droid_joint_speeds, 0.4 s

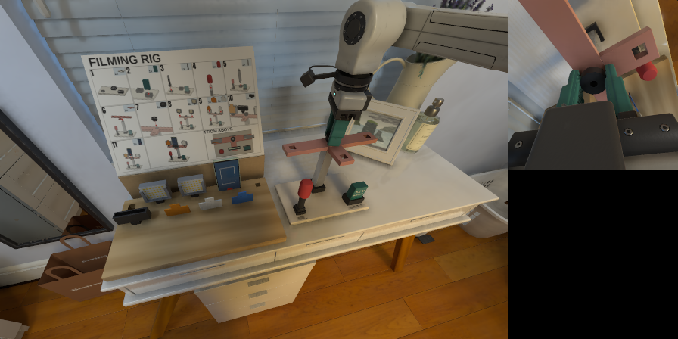R joints 29 100 -97 58 -77 90 -60, 945 31 972, 0 0 -100, -100 5 0, 30. Torso joints 329. Base. Head 4 44. Camera 524 200 1254, 71 5 -70, 7 -100 0

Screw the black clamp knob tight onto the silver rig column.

[-0.02, 0.07, -0.15, -0.01, 0.15, -0.08, 1.92, 0.81, 0.000, 0.000, 0.000, 0.000, 0.00, 0.00]
